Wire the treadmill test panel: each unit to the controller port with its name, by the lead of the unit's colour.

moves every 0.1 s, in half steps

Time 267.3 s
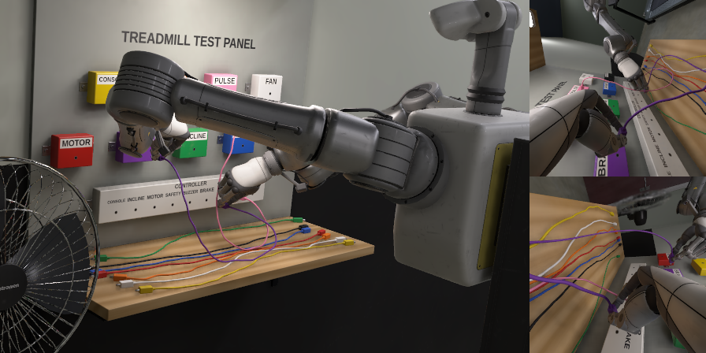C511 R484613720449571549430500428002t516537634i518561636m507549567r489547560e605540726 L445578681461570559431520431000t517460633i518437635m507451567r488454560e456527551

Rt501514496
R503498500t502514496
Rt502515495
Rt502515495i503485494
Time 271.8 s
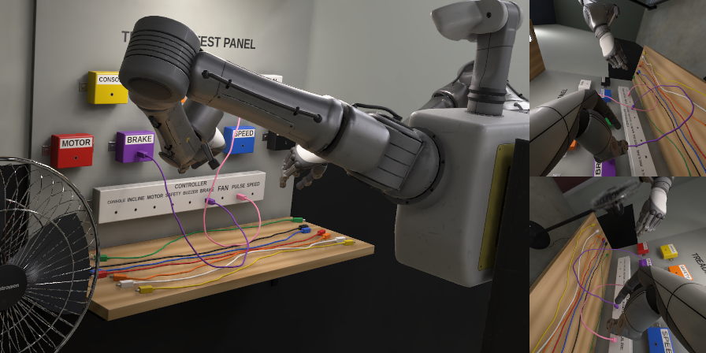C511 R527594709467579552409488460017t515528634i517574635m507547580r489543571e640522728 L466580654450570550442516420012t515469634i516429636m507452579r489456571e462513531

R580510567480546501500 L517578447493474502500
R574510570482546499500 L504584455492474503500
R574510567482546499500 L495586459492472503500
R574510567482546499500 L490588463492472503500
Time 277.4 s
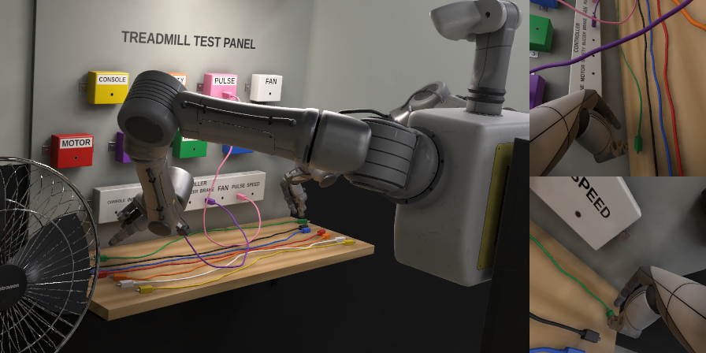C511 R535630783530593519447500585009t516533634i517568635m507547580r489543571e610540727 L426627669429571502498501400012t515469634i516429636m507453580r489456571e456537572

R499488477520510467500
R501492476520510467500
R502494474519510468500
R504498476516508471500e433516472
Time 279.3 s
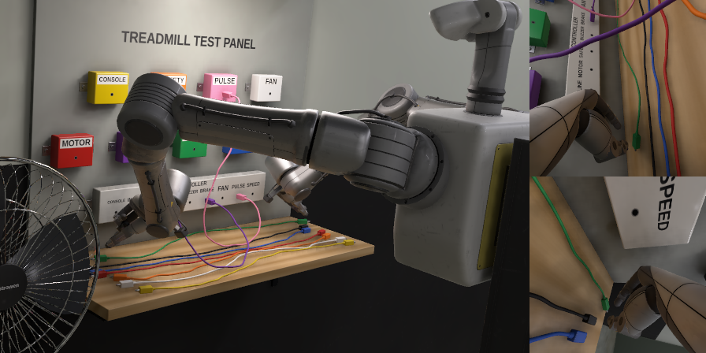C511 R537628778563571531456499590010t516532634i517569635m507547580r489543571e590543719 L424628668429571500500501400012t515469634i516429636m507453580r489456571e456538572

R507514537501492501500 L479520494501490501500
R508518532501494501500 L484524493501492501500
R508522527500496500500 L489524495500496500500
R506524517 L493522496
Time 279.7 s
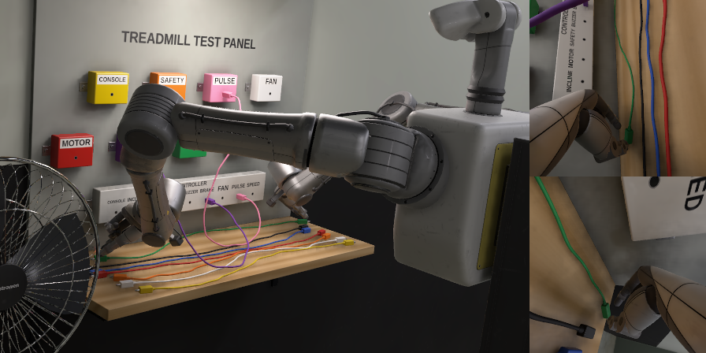C511 R538633786562571534452500588010t516532634i517569635m507547580r489543571e591547720 L420634667429571496506501400012t515469634i516429636m507453580r489456571e456543573

R509524508t500501500 L496518496i500502500
R506518503t501504500i500497500 L500512497t500497501i500505500
R506514500 L501508499i500505500
R504506498t501504500 L501504499t501496500i501506500
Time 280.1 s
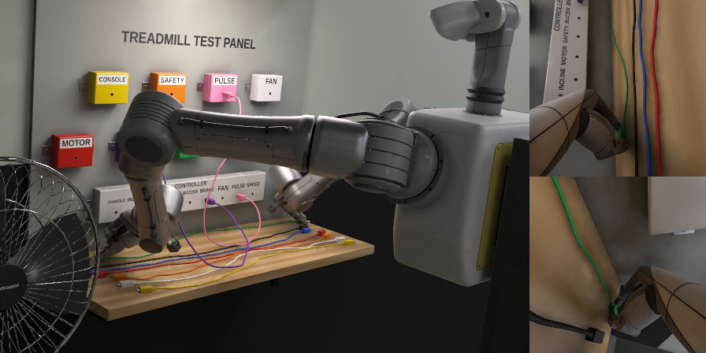C511 R538637787562571534452500588005t516535634i517567635m507547580r489543571e590551719 L419637667429571496506501400007t516467635i517434636m507453580r489456571e456546573

R504500498t501503500i500497500 Lt501494500i501506500
Rt501503500e491504495 Li501506500
Rt500504500i500497500 Lt500499499i500503499
R503492497t500504499i500497499 L504494498t501489496i502513495m500500498r500500499
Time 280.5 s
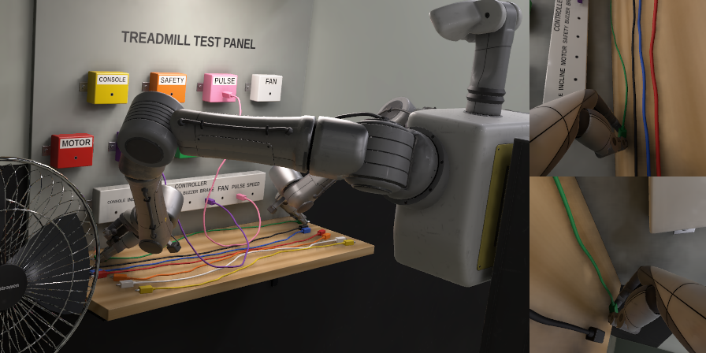C511 R538637787562571534452499588002t516538634i517566635m507547580r489543571e590551719 L419637667429571496506501400004t516465635i517437636m507453580r489456571e456546573

R503488494t501514495i502486495m500500497r500500498 L507488498t502477491i504523490m500500496r500500497
R505478489t502524490i504476490r500500497 L511476497t503474490i505523490e502482504
R509468481t503527488i505474488m500500496r500500497 L518468492t502482494i503515494m500500497r500500497e502472504
R512460473t503527488i505474488m500500497r500500497 L528460491t501487496i502510496m500500497r500500497
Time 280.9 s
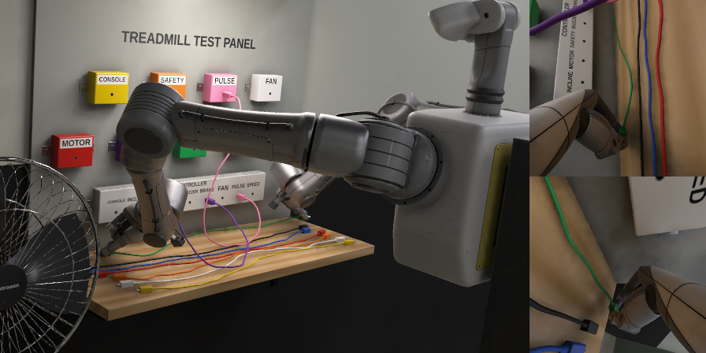C511 R539632784562571535452499588000t517540633i517563634m507547576r489544568e592547720 L422632666429571497506501400002t516464634i517440635m507452576r489456567e456542573

R512460470t503526488m500500497r500500497 L531460491t501487496m500500497r500500497
R508476477500500500500t503526488m500500497r500500497 L522476494t501486496m500500497r500499497
Rt502526489m500500497r500501497 L508490497t501487496m500500497r500499497
Rt502526489m500500497r500501497 Lt501487496m500500497r500499497
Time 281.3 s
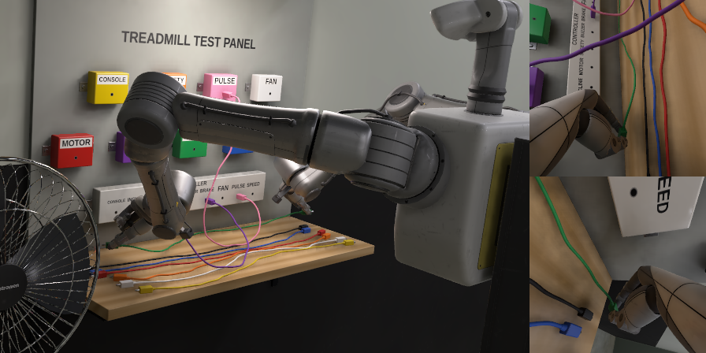C511 R540628781562571535452499588000t517540633i518563635m507547573r489544565e595541722 L426628665429571496506501400002t516464634i518439635m507452572r489456564e456538571

Rt502526489m500500497r500501497 Lt501487496m500500497r500499497
Rt502526488m500500497r500501497 Lt501487496m500500497
Rt502526488m500500497 Lt501487496m500499497r500499499
R504496498t502526488m500501498r500501499 Lt501487496r500499499
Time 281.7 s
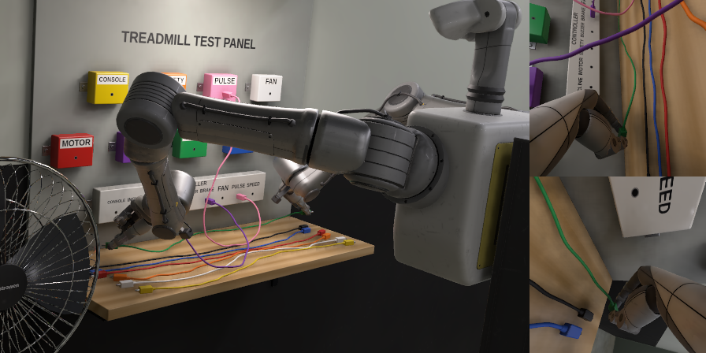C511 R540628781562571535452499588000t517540633i518563635m507548569r489545561e594541721 L425628665429571496506501400002t516464634i518439635m507451568r489454561e456538571

Rt502526489m500501498r500501499 L504496498t501487496
Rt502526489 Lt501487496
Rt502526489 Lt501487496
Rt502526489 Lt501487496
R503496497t502526488 Lt501487496
R507488487500496500500t502526488 L507494496500502500500t501487496
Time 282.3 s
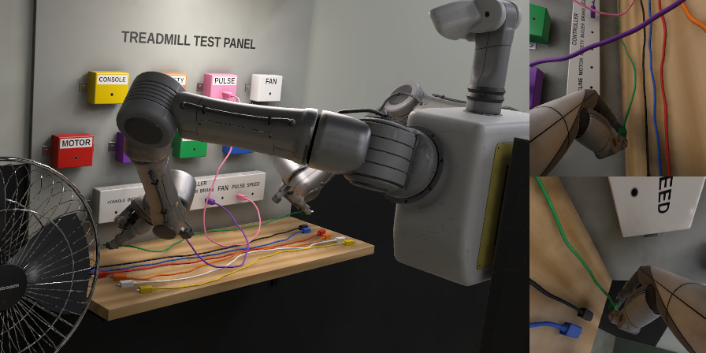C511 R540628781562571535452499588000t517540633i518563635m507549567r489546560e595541722 L426628665429571496506501400002t516464634i518439635m507451568r489454560e456538571

R512472470500488503500t502526488 L514486488500504500500t501487496
R520450447500478503500t502526489e546440513 L525476479500508500500t501487496
R529432428500468503500t502526489e564422514 L533470474501514501500t501487496
R534422414500462506500t502526489e580420512 L539464468500518500500t501487496
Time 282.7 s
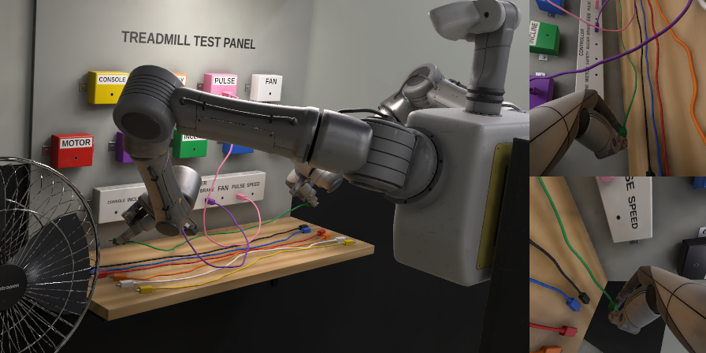C511 R544617769552572546436497577000t517540633i518563635m507549567r489546560e605529724 L431623661429570502498501400002t516464634i518439635m507451568r489454560e455535566

R537420408500456506500t502526489e592430510 L543460463500520500500t502484494i502514495
R534422408499454504500t502526489e605458511 L547458462500522500500t502481493i503517493
R527422410499454504500t502526489e603468507 L551458460500526500500t502478492i503519492
R517428412499454504500t502526488e585468498 L551458460497528500500t503476490i504522490
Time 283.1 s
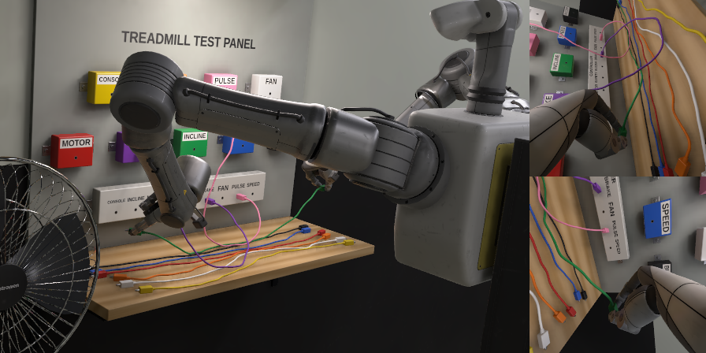C511 R549603753534573559416494555000t517540633i518563635m507549567r489546560e626518726 L440616655430570513483501401002t516463634i517439635m507451568r489454560e455528553

R502434408499452504500t503526488e565468493 L551456460499528499500t503473489i505525489
R485444408499452504500t503526489e544474492 L553454465500528500500t503472488i505526488
R469452410499454504500t503526489e524482495 L556456470500528500500t503472488
R457462415499452504500t503526489e507490496 L559458481500530500500t503472488
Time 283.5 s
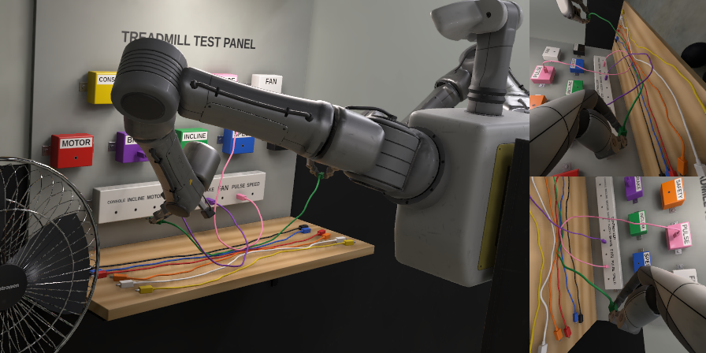C511 R543590732506574567402491519000t517540633i518563635m507549567r489546560e637512725 L453605648434570528461501408001t516462634i518439635m507451567r489454560e458523540

R444472420500452506500t503526489e493494499 L561462494499530499500t503472488
R437478424500452506500t503526489e483500500 L558468514499530499500t503472488
R433480425499452507500t503526489e477504501 L552478535500530500500t503472488
R431482427499450507500t503526488e479504502 L535490553500528500500t503475490i504523489
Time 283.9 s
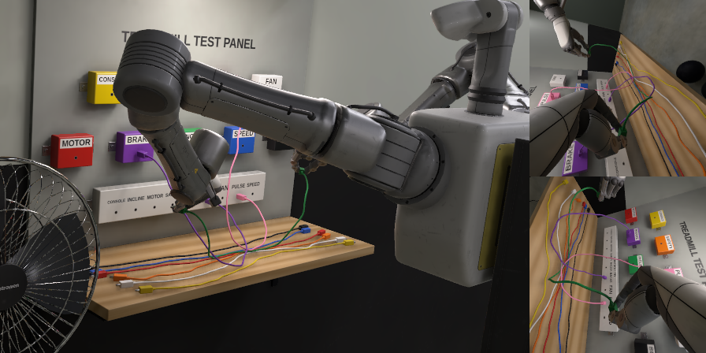C511 R529585716480574565402487485000t517540633i518563635m507549567r489546560e634511725 L464600653442570542442500419001t516462634i518439635m507451567r489454560e459519538

R430480426499450507500t503526488 L512504563499528499500t502478492i503520491
R429480424500450506500t503526489 L488514565500528500500t502482494i502517494
R424480423500452506500t503526489 L471522560500528500500t502479492i503519492
R412480433499452507500t503526489e449514501 L460526553500526500500t503476490i504522490
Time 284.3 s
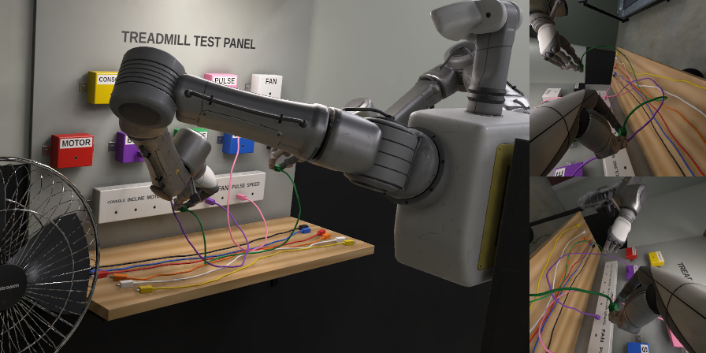C511 R512581700457572554413484453000t517540633i518563635m507549567r489546560e627512725 L461603667451571551427500432001t516463634i517439635m507451567r489454560e456526547

R400480452499452507500t503526489e442522500 L456526547500524500500t503473489i505525488
R393482485500452506500t503526489 L457524542503520500500t503472488i505526487
R393486523500454506500t503526489 L460522539503516500500t503472488
R402490551497466506500t503526488 L466520536500510500500t503472488i504525488
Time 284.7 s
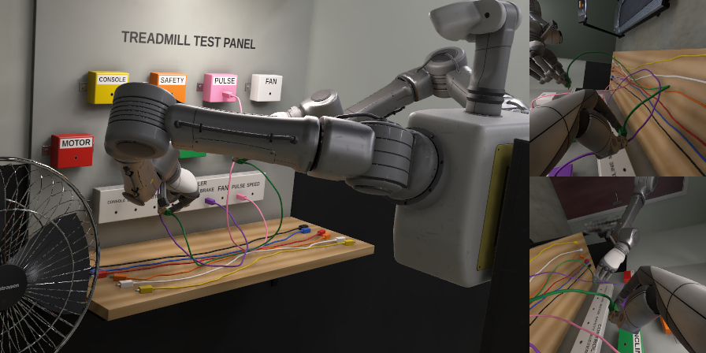C511 R492579697441571539431482430000t517540633i518563635m507549567r489546560e615518725 L453608675459570558419500442001t516463634i518440635m507451567r489454560e454540552

R420496565499482504500t503526488 L471518533t503472488
R438496560t503526489 L477514528t503475490i504522490
R453496549t503526489 L481510520t502483494i502514494
R470496532499500501500t503526489 L488506513t502487496i502510497
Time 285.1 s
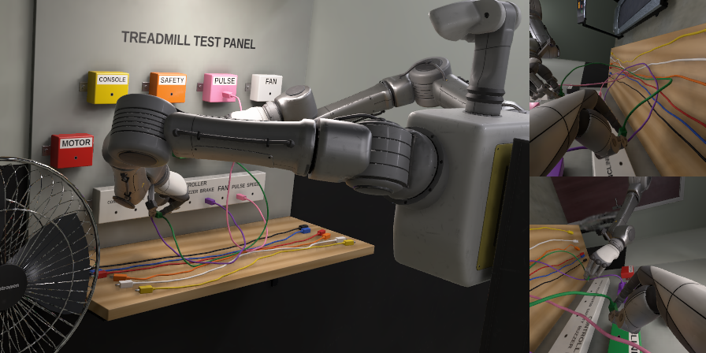C511 R476578710437570534438481424000t517540633i518563635m507549567r489546560e607524724 L447612682460571558418500443002t516463634i517439635m507451567r489454560e454545559

R485498516t503526489 L493500507t502487496
Rt503526489 L500498503t502487496i502511496
Rt503526489 L504498501501500501500t501487496
R503496500501500501500t503526488 L504498498
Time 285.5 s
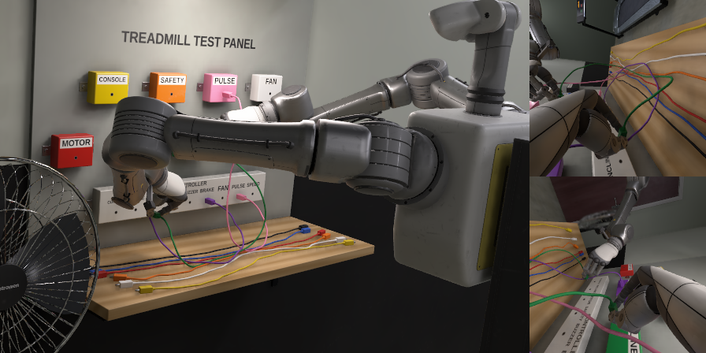C511 R475578711437570533438480424000t517540633i518563635m507549567r489546560e605525724 L446613682460570558418500443002t516463634i518439635m507451567r489454560e454546560

R503498500t503526488
Rt503526489
Rt503526489
Rt503526489
R503498500t503526489 L503498500
Rt503526489
Rt503526489
